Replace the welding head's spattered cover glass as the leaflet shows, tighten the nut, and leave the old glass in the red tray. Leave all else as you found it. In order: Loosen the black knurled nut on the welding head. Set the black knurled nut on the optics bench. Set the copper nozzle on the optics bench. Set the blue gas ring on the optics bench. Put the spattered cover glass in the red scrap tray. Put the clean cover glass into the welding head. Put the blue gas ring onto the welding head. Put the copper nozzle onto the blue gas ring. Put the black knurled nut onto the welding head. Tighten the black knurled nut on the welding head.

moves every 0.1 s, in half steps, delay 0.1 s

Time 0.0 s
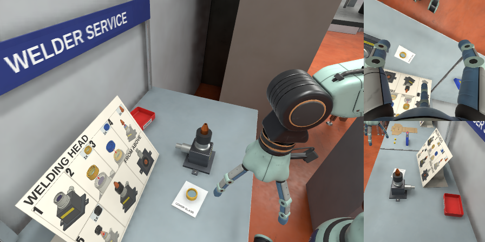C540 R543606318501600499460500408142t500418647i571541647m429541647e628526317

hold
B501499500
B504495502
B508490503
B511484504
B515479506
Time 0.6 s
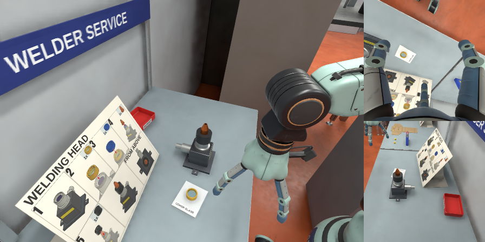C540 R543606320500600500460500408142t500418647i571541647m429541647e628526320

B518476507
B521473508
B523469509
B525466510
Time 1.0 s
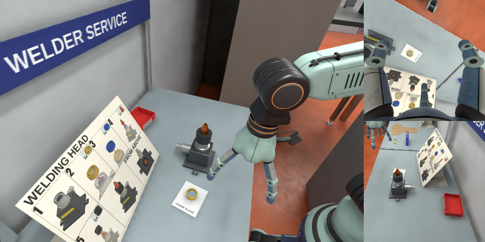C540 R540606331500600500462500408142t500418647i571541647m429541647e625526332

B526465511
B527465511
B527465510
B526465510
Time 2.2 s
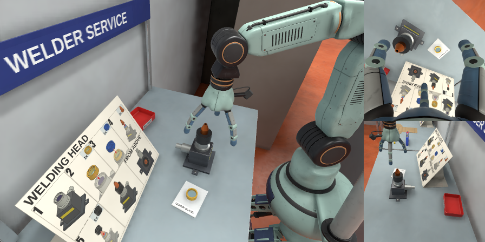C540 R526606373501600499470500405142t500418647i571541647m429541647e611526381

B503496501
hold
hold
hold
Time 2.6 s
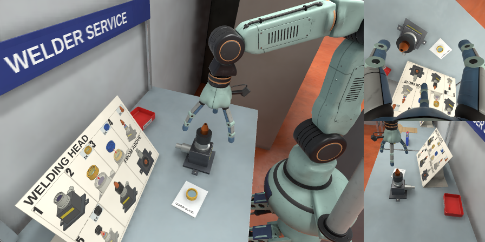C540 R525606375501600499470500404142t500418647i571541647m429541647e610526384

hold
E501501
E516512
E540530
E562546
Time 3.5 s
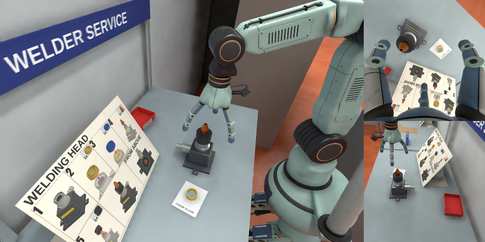C540 R525606375501600499470500405142t500418647i571541647m429541647e610526384

hold
hold
hold
hold
R499502519500502500500t500504500i496498500m504498500
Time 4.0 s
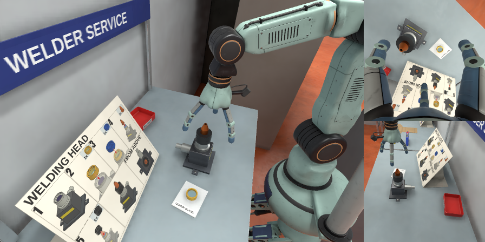C540 R525606375501600499470500405142t500418647i571541647m429541647e610526384

R499506538501506502500t500512500i490494500m510494500
R496512558501508502500i490494500m510494500
R498516568502510499500t500509499i491495499m509495499
R498522557502510499500t500506500i491495500m509495500
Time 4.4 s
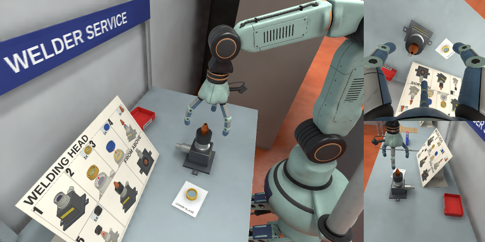C540 R524608385500600499466499406124t500430647i560535647m440535647e610526383

R499522533t500506500i490495500m510495500
R501514513501502502500t500506500i490494500m510494500
R500506504t500507500i490494500m510494500
Rt500507500i490494500m510494500
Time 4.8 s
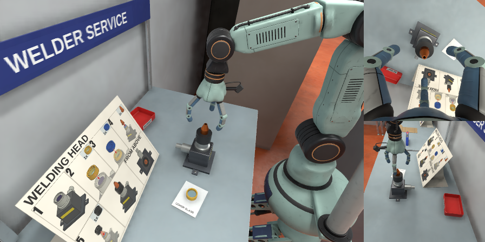C540 R524611391500600500462500407100t500438647i549528647m451528647e608526383

Rt500508500i491495500m509495500
Rt500508500i496498500m504498500
Rt500509500i497498500m503498500
Rt500509500
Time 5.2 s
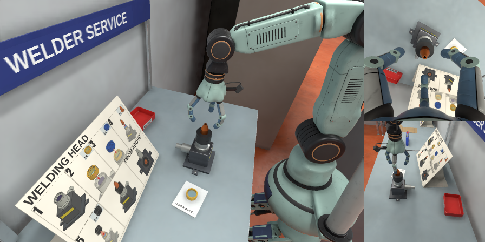C540 R524611391499600500462500407080t500448647i540523647m460523647e608526383

Rt500502500i494496499m506496499
Rt500509499i484491497m516491497
R500504500t500505499i495497499m505497499
R500524500t500501500i505503501m495503501
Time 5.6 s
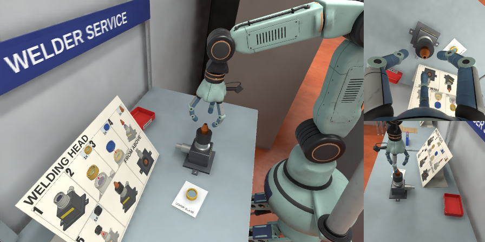C540 R524611391499600500462500407059t500457646i530517645m470517645e608526383

R500550500
R499572498
R499582498t500501500i499499500m501499500
R500568500t500505500i493496499m507496499
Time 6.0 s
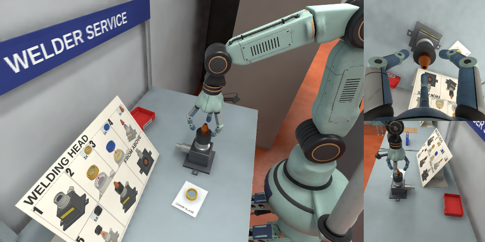C540 R524624391500600500462500407071t500456647i537521647m463521647e605527383

R500544500t500503500i498499500m502499500
R500520500t500505499i495497499m505497499
Rt500499500i502502500m498502500
R500500500t500499500
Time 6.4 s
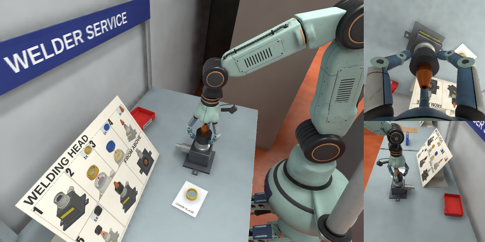C540 R524632391500600500462500407060t500461646i532518646m468518646e600528383

Rt500504501i496498501m504498501
Rt500510500i496498500m504498500
Rt500505500i496497500m504497500
Rt500500499i500499500m504497500
Rt500510497i488492496m512493496
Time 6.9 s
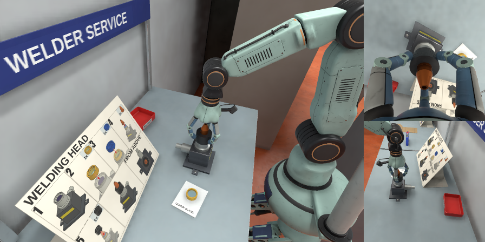C540 R524632391499600500462500407055t500464646i531518647m470517647e600528383

Rt500521493i475486490m523486490
Rt500529488i466481482m532481482
Rt500527489i468482483m531482483
Rt500525490i470482484m529482484
Rt500524491i472483486m528483486
Rt500523491m527483486
hold
Rt500523492i473484487m526484487
hold
R499496498
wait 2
R499498498500454500500t500522492i474484488m525485488
R500498500502408499500
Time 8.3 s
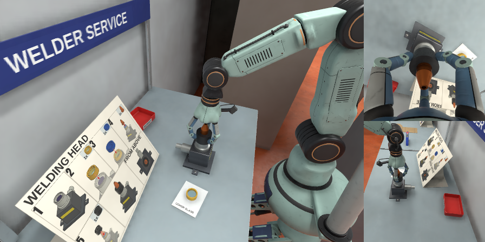C540 R524632391500600500466500406051t500466646i528518646m471516646e600528383

R497496499502392499500i477482488
R497498499499390498500i479479488m528491488
R498498501500390500500
R500496500500390500500
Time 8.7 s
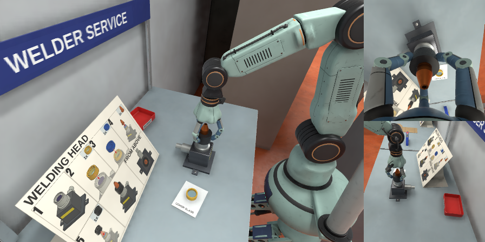C540 R524632391500600500545500411051t500466646i529519646m471515646e600528384

R500496500502390499500
R500498500502398499500
R500498500500436500500
hold
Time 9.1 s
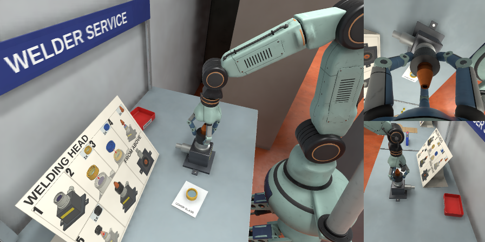C540 R524632391500600500594500466051t500467646i529519646m472516646e600528383

hold
hold
R499498503500506500500t500511497i487489495m513494496
R499498503500510500500t500501500i499500500m500499500
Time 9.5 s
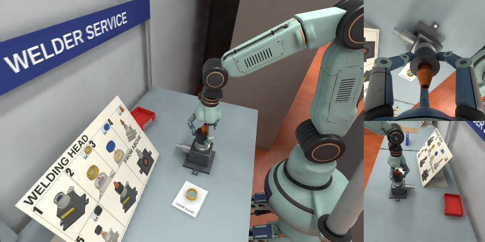C540 R524632391500600500595500470051t500466646i530518646m472516646e600528383

R499498503500508500500t500498500i502501500m498501500
R500498500500510500500t500496500i503502500m497501500
R500498500500546500500t500494500i504501500m496502500
R500500500500586500500m495502500
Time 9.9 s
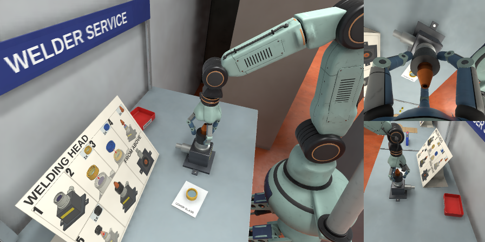C540 R524632391500600500591500459058t500463646i532520647m469519646e600528383

R500500500500604500500i502500500
R502500499500608500500m498501500
R502500499498608501500
R500500500498610501500
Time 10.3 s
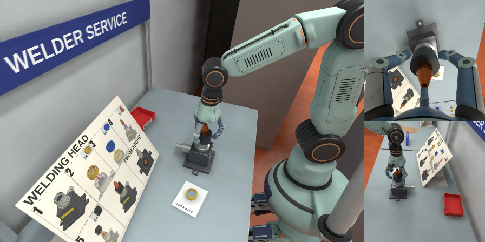C540 R524632391500600500536500407065t500459647i535520647m465520646e600528383

R498500501500608500500
R500502500500608500500
R500502500500608500500
R500500500498608501500
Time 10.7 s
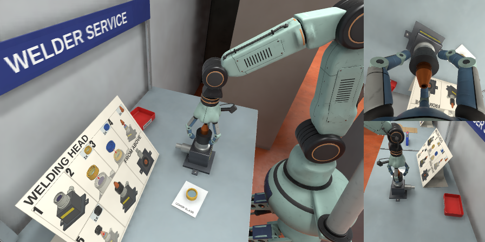C540 R524632391500600500456500410065t500459647i535520647m465520646e600528383

R500498500498608501500
R501500502500608500500
R500500500500608500500
R500500500500608500500
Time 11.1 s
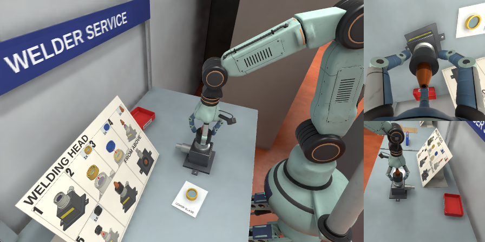C540 R524632391500600500404500472065t500459647i535520647m465520646e600528383

R500500500499606503500
R500500500499608503500
R500500500500608500500
R500500500500608500500
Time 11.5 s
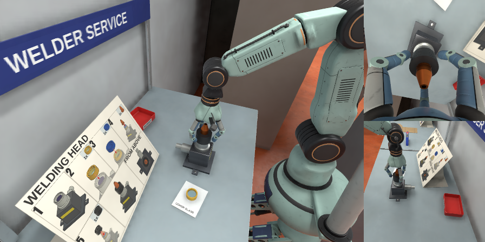C540 R524632391500600500414500551065t500459647i535520647m465520646e600528383

R500500500498606501500
R500500500498608501500
R500500500500608500500
R500500500500606500500
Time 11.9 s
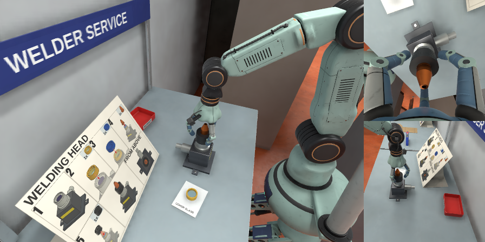C540 R524632391500600500479500598065t500459647i535520647m465520646e600528384

R500500500501606502500
R500500500501608502500
R502500499498608501500
R500500500498608501500
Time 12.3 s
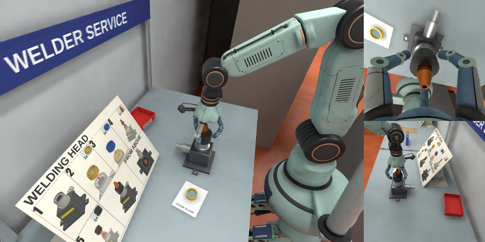C540 R524632391500600500557500582065t500459647i535520647m465520646e600528383

R501498502500608500500
R500498500500600500500t500506500i496497500m505497500
R500500500501568502500t500510500m509495500
R500502500500530500500t500505500i496497500m504498500
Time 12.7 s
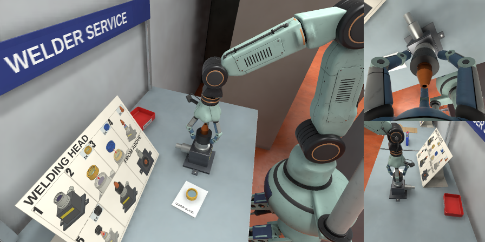C540 R524631391500600500598500520060t500463647i533519647m467519646e600528383

R500500500500510500500t500502500i495497500m499500500
Ri498499500m501498500
Rt500510497i489494496m512492496
R500500500500492500500t500519494i479488491m523486491
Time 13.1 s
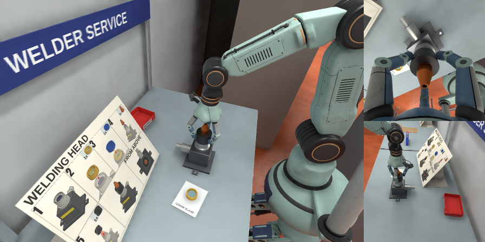C540 R524632391500600500599500511055t500465647i531517647m469518647e600528383

R500500500500456500500t500524491i473485487m528483486
R500500500500418500500m528484487
R500500500502402499500t500522492m527485488
R500498500502398499500t500521492i476484489
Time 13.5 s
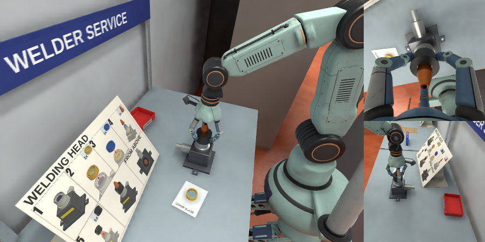C540 R524632391500600500586500551051t500467646i529518646m471517646e600528383

R500498500500396500500m526486488
R500498500500398500500
R500498500502398499500
R498498501502396499500
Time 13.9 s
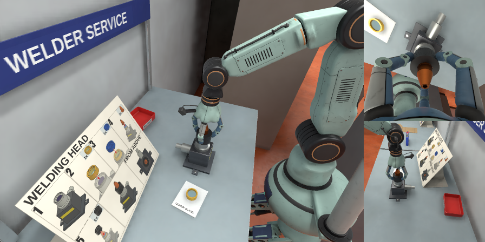C540 R524632391500600500525500597051t500467646i529517646m471517646e601528383

R498498501502398499500
R498498501500398500500
R498500501500398500500
R498498501502398499500
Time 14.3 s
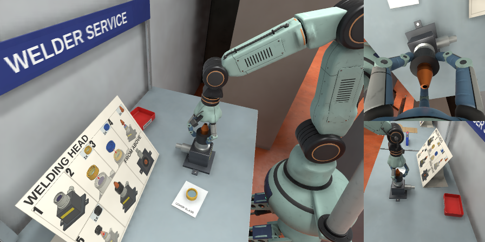C540 R524632391500600500449500586051t500467646i529517646m471517646e600528383

R498498501502398499500
R498500501500398500500
R498498501500400500500
R498498501502396499500
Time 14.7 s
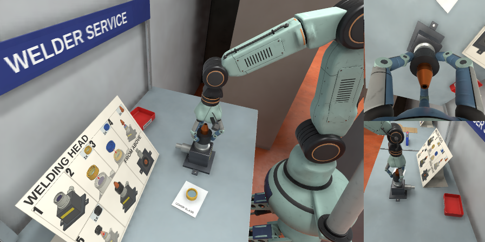C540 R524632391500600500403500526051t500467646i529517646m471517646e600528383

R497500499502396499500
R497498499500398500500t500520493i477484490m526487489
R497498499500398500500
R497500499500398500500
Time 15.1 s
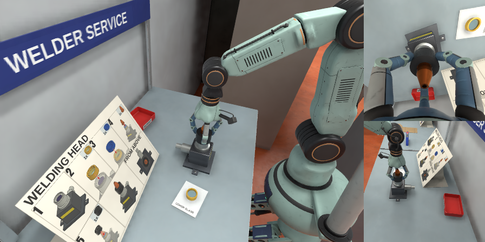C540 R524632391500600500414500450051t500467646i530517646m471517646e600528383

R499500498500398500500
R499498498500398500500
R499498498500398500500i476486490m524487490
R499500498500398500500
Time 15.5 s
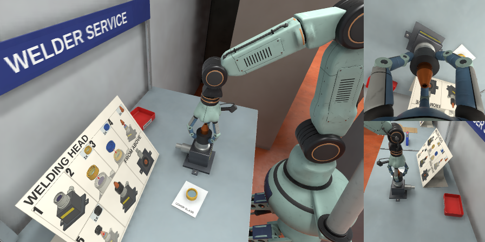C540 R524631391500600500484500401051t500467646i530516646m472517646e600528384

R500500500501398502500t500520493m523487490
R500498500501396502500
R500498500502398499500
R500498500502398499500
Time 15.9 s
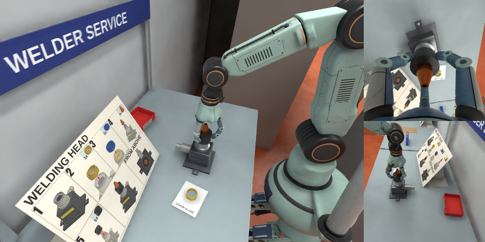C540 R524631391500600500549500413051t500467646i530517646m472517646e600528383

R500496500500398500500t500519493i477486490
R500494500500404500500
R500494500500440500500
hold
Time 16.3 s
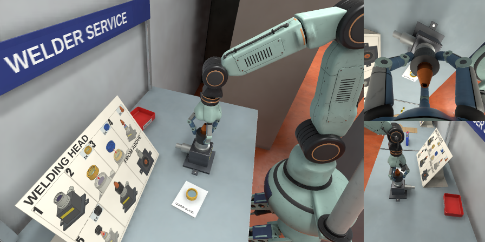C540 R524631391500600500594500467051t500467646i530517646m472517646e600528383

hold
hold
R500496500500506500500t500510497i488493496m512493496
R500496500500510500500t500501500i499500500m500499500
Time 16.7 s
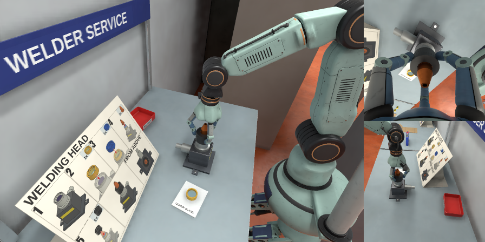C540 R524631391500600500595500468052t500467646i530517646m472518646e600528383

R500496500500508500500t500498500i502501500m498501500
R500496500500510500500t500496500i503502500m497501500
R500498500500546500500t500494500i504503500m495502500
R500500500500586500500
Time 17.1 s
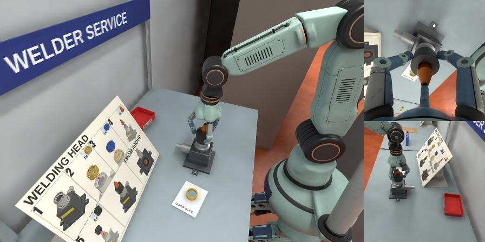C540 R524631391500600500591500459058t500463647i533519647m469519647e601528383

R502502499500604500500i501501500m497501500
R502502499500608500500
R500500500498608501500
R500500500498608501500
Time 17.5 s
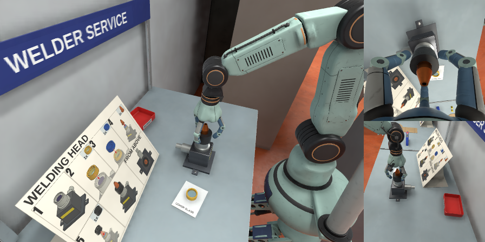C540 R524631391500600500526500403065t500460647i535520647m465520647e601528383

R501502502500608500500
R500502500500608500500
R500500500500606500500
R500500500500608500500
